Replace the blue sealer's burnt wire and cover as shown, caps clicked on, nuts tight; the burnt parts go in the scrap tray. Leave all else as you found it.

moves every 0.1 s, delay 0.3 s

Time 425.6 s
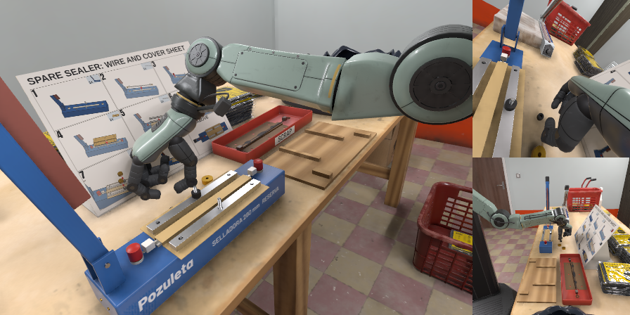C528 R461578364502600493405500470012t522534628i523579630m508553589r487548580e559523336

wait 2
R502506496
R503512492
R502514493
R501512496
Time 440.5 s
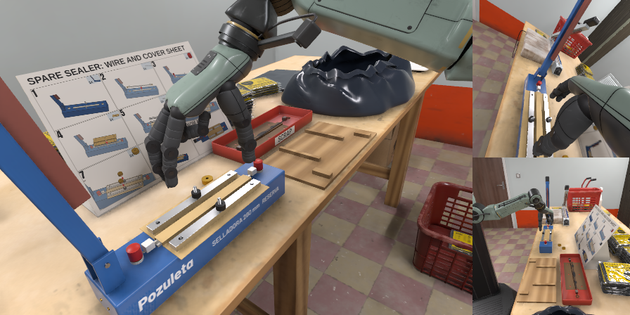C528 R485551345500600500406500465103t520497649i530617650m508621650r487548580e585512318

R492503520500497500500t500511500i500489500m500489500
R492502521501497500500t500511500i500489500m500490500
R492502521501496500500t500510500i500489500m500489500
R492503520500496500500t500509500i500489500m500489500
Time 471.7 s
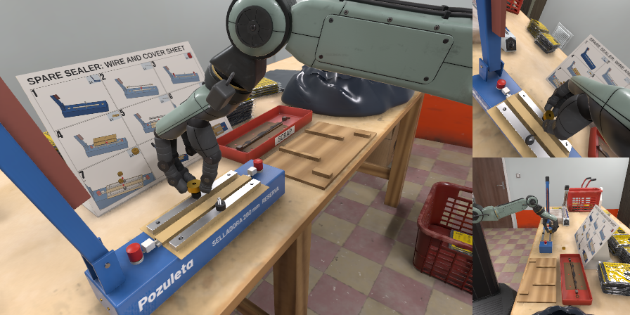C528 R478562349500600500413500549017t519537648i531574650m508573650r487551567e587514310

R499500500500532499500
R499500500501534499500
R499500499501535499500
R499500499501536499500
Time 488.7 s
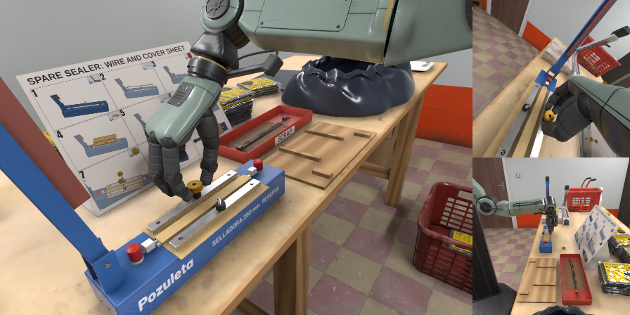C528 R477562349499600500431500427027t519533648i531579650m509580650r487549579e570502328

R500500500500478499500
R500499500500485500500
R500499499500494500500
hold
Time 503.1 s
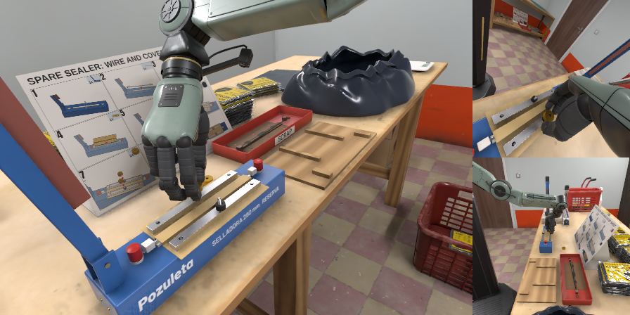C528 R477562349500600500477500403027t520533649i531579649m508579649r487548579e551483338

Ri500501500
Rt500504500i500497500m501497500
R500500500500502499500m501496500
Rt500504500
R500500500500502500500t500499500i500496500m500496500
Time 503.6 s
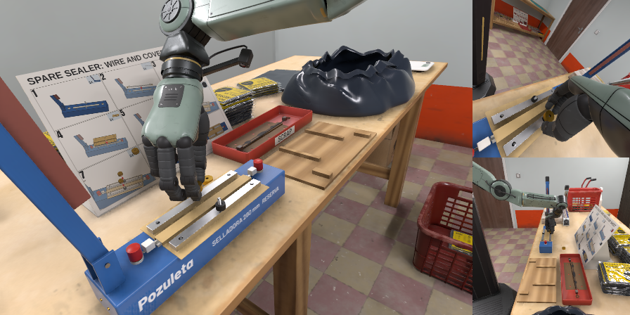C528 R477562348500600500477500403027t520533649i531580649m508579649r487548579e551482338

R500500500500503501500m500496501
R501500499500503500500i500496501m500496501
R501500500500509500500t500502500i500501500m499500500
R500500500500518500500t501508498i499499499m499498498r500500499
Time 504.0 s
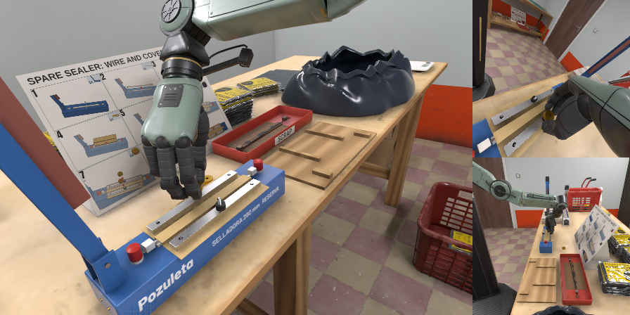C528 R477562349501600500474500403021t519535649i531576650m509575649r487548579e551483338

R501500500500525500500t501513497i499496498m499496497r500500496
R501500500500529500500t501515496i499494498m500493497
R501500500500532501500r500500496
R500500499501534501500i499493498r500500497
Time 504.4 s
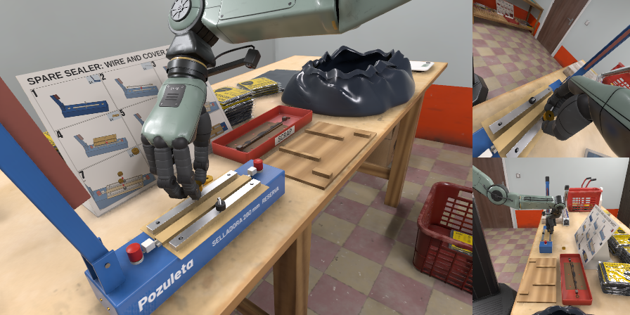C528 R477562348501600500460500408020t519535649i531574650m508574650r487548579e557490335

R500500499501536500500r500500497
R500500500500536500500t503513497m500494498r500501497
R500500500500534501500r500501497
R500500499501533501500
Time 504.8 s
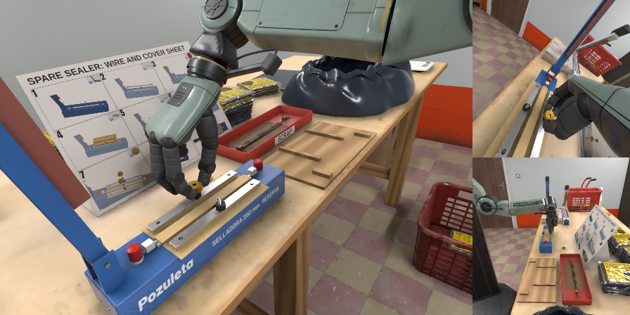C528 R478562349501600500422500437016t518538648i531573649m508573649r487548574e571503327

R500500499501532500500t503513496r500501497
R500500499501531500500
R500500499501530500500
R500500500501529500500r500502499
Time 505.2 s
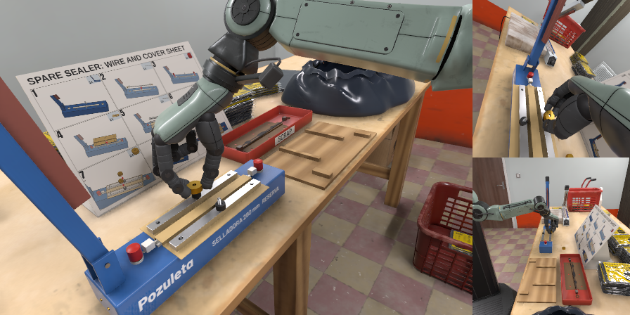C528 R478562349500600499401500485016t518538648i531573649m508573649r487549571e582511318

R500500500501529500500
R500500499501529500500
R499500499501529500500
R499500500501530500500
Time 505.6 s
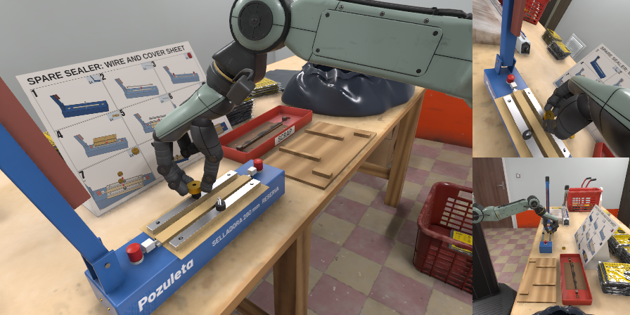C528 R478562349500600499405501531016t519538648i531573649m508573649r487550568e587514311

R500500500501531500500
R499500500500531499500
R499500500500533499500
R499500500501535499500
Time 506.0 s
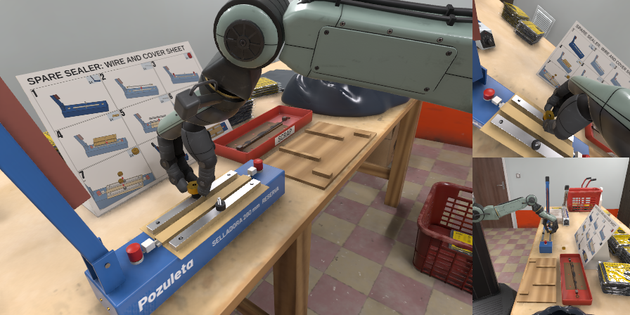C528 R478562348500600500428500569016t519538648i531573649m508572649r487552568e585513308

R499500500501536499500
R499500500500535499500
R500500500500529499500
R500500500500516499500t504514496
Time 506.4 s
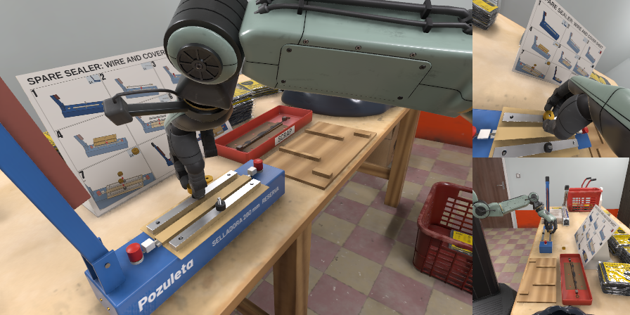C528 R478562348500600500471500596016t519538648i531573649m508572649r487552568e576510306

hold
hold
R500500500500499500500t503510498i499496499m500497499
R500500500500496500500t501504499i499498499m500499499
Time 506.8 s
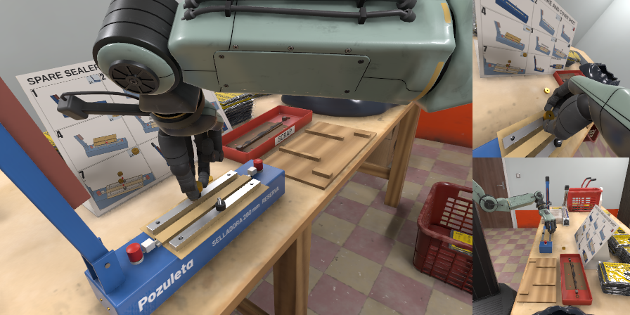C528 R478562348500600500511500599016t518538648i531573649m508572649r487552568e564503305

R500500500500484500500t499500500i500500499m500501500
R500500500500471500500t500499500i500501500
R500500501500465500500m500501500
R500500501500465500500t500499500i500501500m500501500
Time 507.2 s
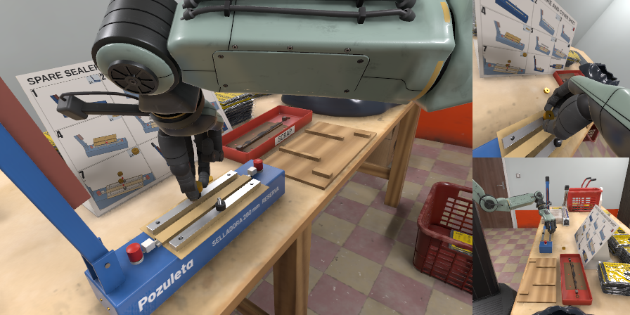C528 R478562348500600500509500600017t519537648i531573649m508573649r487552568e565503305

R500500500500466500500t499498500i500502500m500502500
R500501500499467501500t499497499i500503500m500503500
R500501500499469501500i500502500
R501500500500470501500t500499500m500503500r500498504
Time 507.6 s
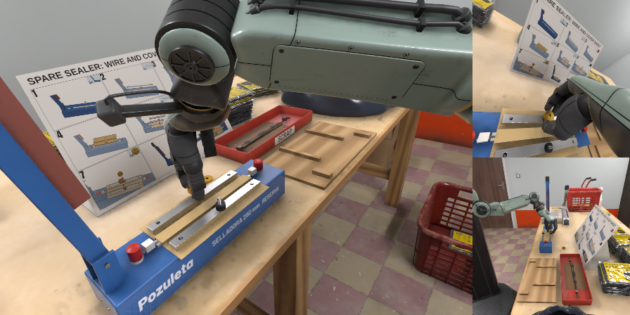C528 R478562348501600500461500592020t519535649i531575649m508574649r487552568e577510306

R501500500500470500500i500501500m500502500r500497507
R500500501499471500500t501500501i500502501r500497508
R500500501499472500500m500501500r500499507
R500500500499472501500
